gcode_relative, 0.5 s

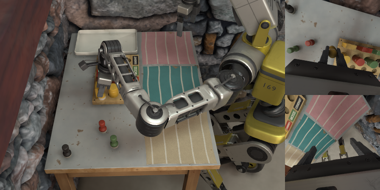R 345 -60 197, 0 0 -100, 0 -100 0, 110. L 470 384 119, 22 15 -96, 56 -83 0, 23. Base. Camera -120 994 1004, 37 -57 -74, -84 -54 0

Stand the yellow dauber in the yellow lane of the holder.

T2 G91 G1 X-29.4 Y-91.6 Z-5.8 A0.0 B0.0 C0.0 S9.6
